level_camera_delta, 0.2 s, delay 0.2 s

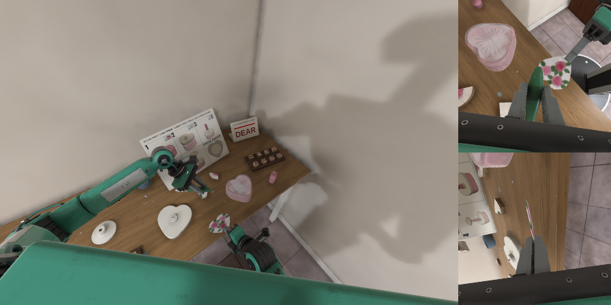R -9 723 216, -52 63 58, 42 78 -47, 1. L -112 600 341, 59 79 -14, -25 1 -97, 21. Base. Camera 779, 0 74 67, 100 0 0

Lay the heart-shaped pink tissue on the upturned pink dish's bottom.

R492428522500500500499 L500500500500500500479 B500500500
